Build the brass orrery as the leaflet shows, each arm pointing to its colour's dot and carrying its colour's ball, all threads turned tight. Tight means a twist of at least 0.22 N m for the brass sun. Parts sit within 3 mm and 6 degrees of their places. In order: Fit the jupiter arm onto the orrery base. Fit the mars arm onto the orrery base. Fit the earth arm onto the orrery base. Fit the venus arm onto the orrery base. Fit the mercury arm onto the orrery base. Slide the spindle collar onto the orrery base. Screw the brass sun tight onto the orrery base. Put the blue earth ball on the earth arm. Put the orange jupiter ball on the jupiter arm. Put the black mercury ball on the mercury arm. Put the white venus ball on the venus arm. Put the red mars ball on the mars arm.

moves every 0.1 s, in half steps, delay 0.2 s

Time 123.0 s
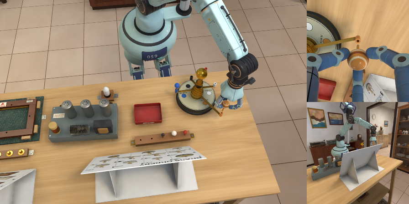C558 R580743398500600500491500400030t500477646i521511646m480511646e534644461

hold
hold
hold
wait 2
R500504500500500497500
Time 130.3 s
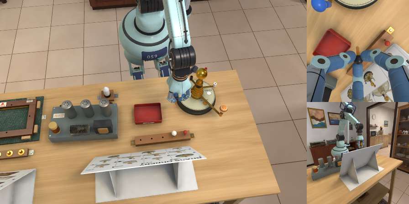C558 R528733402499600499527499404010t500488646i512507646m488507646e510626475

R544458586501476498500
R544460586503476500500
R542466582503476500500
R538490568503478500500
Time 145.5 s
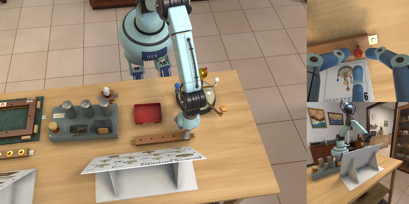C558 R538766377500600501582501443029t500478647i519512647m481511646e518655446

hold
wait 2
R502502501t500506500i495497500m504498500
R502504501
Rt500506499i495497499m504498500
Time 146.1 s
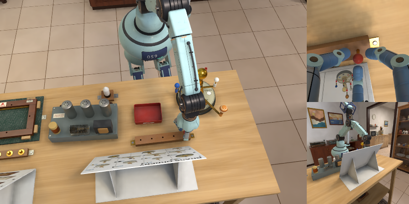C558 R538767377500600500582500443029t500478647i519512647m481511646e518656445

Rt500506499i495496499m504497500
Rt500505500i495497500m504497500
Rt500502500i498499500m504497500
Rt500503498i495497497m506497497
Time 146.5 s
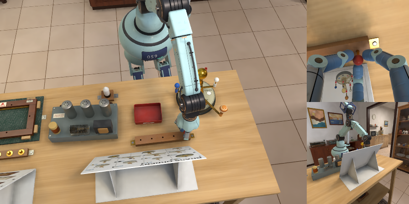C558 R539768377500600500582500443016t500485646i513508647m485509647e518656445

R500500500t500508495i489493492m512493493
R500490500t500513493i484490489m516491489
R500476500t500512494i484491491m515491491
R500460500i485492491
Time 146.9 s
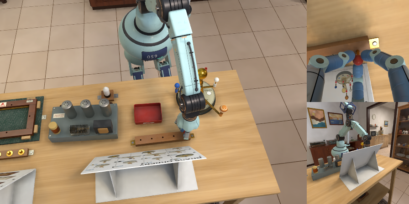C558 R539767377500600500582500443013t500486646i512507646m487508646e518656446

R500448500
R500428500
R500410503
R504400511
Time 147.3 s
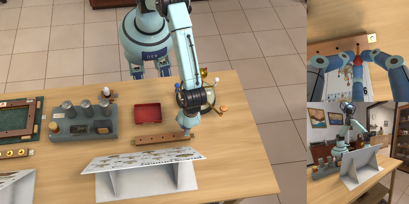C558 R539755377500600500582500443012t500486646i512507646m487507646e517650449

R508400519
R512402527
R514408540
R519416553
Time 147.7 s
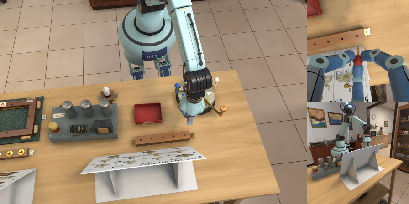C558 R540736380500600500582500443012t500486646i512507646m487507646e516642456

R523426564
R528434574
R531448583
R533458590
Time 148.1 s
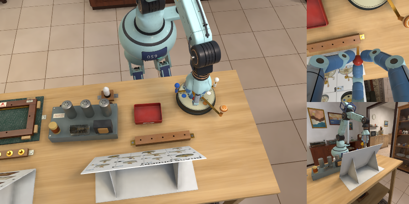C558 R545716394500600500582500443012t500486646i512507646m487507646e515629472

R534464591
R534468591
R533472593
R535474594
